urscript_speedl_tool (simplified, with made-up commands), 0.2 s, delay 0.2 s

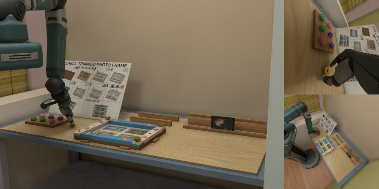R -336 425 1517, 37 92 9, -25 0 97, 23, tips 15 20 124, 15 73 126, 6 43 74. Base. Camera 1259, 0 19 98, 100 1 0

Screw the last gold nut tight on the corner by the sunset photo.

speedl(in_tool([0.000, 0.001, 0.003, 0.00, 0.00, 0.00]), a=5)
rq_move(195)
set_thumb([0.000, 0.000, 0.000])
set_index([0.000, 0.000, 0.000])
set_middle([0.000, 0.000, 0.000])
set_base([0.000, 0.000, 0.00])
